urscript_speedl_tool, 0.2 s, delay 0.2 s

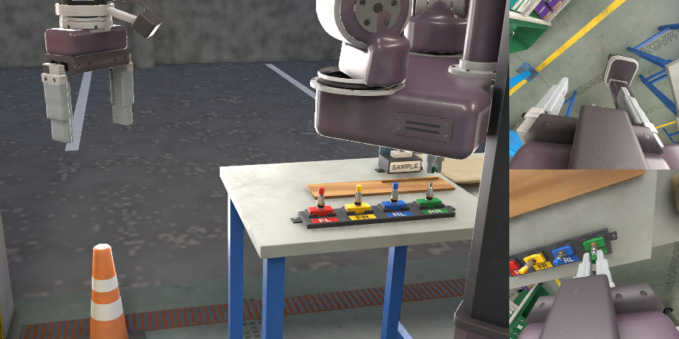R 421 452 1339, 0 100 0, 99 0 13, 12. L -207 205 768, 0 100 0, 53 0 85, 94. Base. Camera 562, 0 33 94, 100 -1 0

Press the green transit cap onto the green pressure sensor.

speedl(in_tool([0.002, -0.001, 0.040, 0.00, 0.00, 0.00]), a=5) # right
rq_move(255) # right
speedl(in_tool([0.000, 0.000, 0.000, 0.00, 0.00, 0.00]), a=5) # left
rq_move(0) # left
set_base([0.000, 0.000, 0.00])
